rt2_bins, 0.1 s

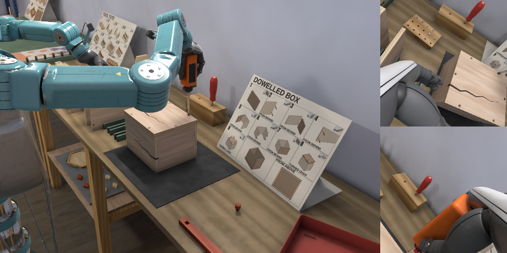R 616 -196 303, 4 6 -100, 99 13 5, 33, tips 27 22 124, 20 72 125, 4 68 124. L 458 28 255, -10 -89 -44, -71 -24 66, 96, tips 15 12 123, 21 -106 124, 4 -106 125. Base. Camera -186 -1031 739, 61 63 -48, 72 -69 1

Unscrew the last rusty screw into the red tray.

0 128 128 128 128 128 128 206 128 128 128 128 128 128 128 128 128 128 128 128 128 128 128 0 128 128 128 128 128 128 128 128 128 128 128 128
